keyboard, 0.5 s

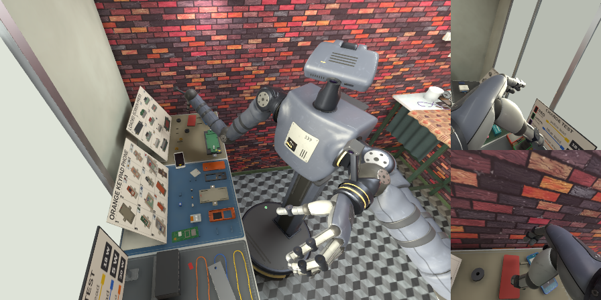R -220 819 1192, -29 93 21, 31 -11 94, 73, tips 15 3 124, 23 91 125, 6 91 125, -10 41 66, -21 39 60. L 123 396 166, -92 38 -7, 7 35 93, 96, tips 15 12 123, 21 -106 124, 4 -106 125, -13 -107 122, -28 -104 102. Base. Camera 1805, 1 72 69, 100 -1 0

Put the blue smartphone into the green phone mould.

R> d80 f22 w9 k13 e28 j6
